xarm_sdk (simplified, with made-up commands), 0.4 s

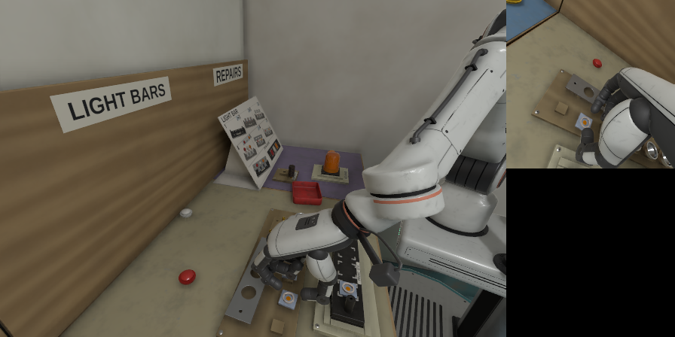R 352 553 40, -2 1 -100, 98 19 -2, 19, tips 24 39 155, 24 95 157, 9 62 105, -14 57 94, -30 56 85. Base. Camera 239 851 471, 50 -74 -45, -83 -56 0
arm.set_servo_cartesian([352.2, 553.3, 39.9, -179.1, -0.5, 101.0])
arm.set_gripper_position(116)
arm.move_thumb(24.3, 38.6, 154.7)
arm.move_index(24.1, 94.9, 156.6)
arm.move_middle(9.1, 61.9, 105.4)
arm.move_ring(-13.8, 56.9, 94.1)
arm.move_little(-30.5, 55.7, 84.7)
base.move(0.0, 0.0, 0.0)

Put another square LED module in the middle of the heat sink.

arm.set_servo_cartesian([354.5, 553.3, 32.9, -179.4, -0.7, 101.0])
arm.set_gripper_position(119)
arm.move_thumb(24.2, 38.2, 154.6)
arm.move_index(23.7, 94.5, 156.5)
arm.move_middle(9.0, 62.0, 105.6)
arm.move_little(-30.3, 55.7, 84.8)
base.move(0.0, 0.1, 0.0)
